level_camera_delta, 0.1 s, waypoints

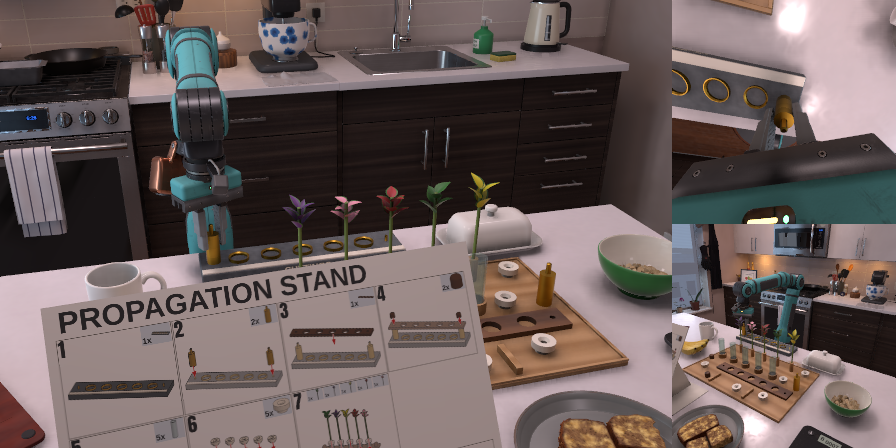R -220 516 1053, 0 100 0, -78 0 -63, 24. Camera 582, 0 42 91, 100 1 0

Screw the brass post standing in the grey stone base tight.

R501501500500501500492
